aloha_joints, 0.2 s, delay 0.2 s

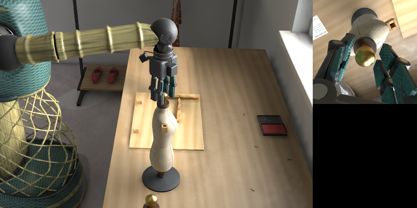R joints 128 48 58 75 114 94 -127, 835 -452 403, 1 0 -100, 53 85 1, 44. Torso joints 576. Base. Camera 1039 -1628 1220, -15 80 -58, 98 20 1
[2.235, 0.839, 1.009, 1.305, 1.984, 1.638, -2.219, 0.39, 0.576, 0.000, 0.000, 0.000]

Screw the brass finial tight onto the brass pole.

[2.236, 0.838, 1.009, 1.305, 1.986, 1.639, -2.214, 0.01, 0.576, 0.000, 0.000, 0.000]
